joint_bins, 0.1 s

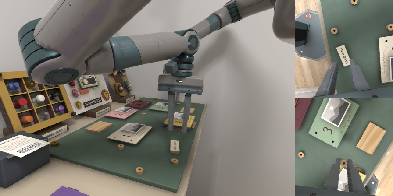R joints 92 39 -122 105 82 -60 -66, 569 -234 100, 1 0 -100, -72 -69 -1, 18. L joints 54 22 -90 129 55 -100 39, 353 35 79, 1 -1 -100, 91 41 0, 32. Torso joints 872. Base. Camera 37 490 295, 69 -69 -22, -70 -71 3

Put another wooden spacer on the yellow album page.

127 125 129 138 121 125 152 26 124 136 124 134 121 130 127 64 128 128 128 128
